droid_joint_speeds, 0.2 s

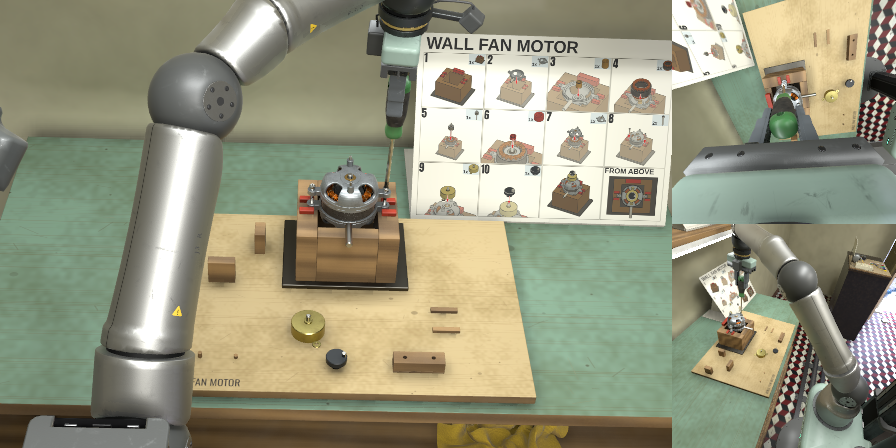R joints 6 37 -46 61 28 89 52, 564 -292 323, 6 1 -100, -99 11 -6, 32. Torso joints 466. Base. Camera -701 -164 1191, 76 -3 -65, -1 -100 4

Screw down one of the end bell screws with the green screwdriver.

[-0.15, 0.14, -0.40, -0.04, 0.27, 0.14, 1.95, 0.80, 0.001, 0.000, 0.000, 0.00]
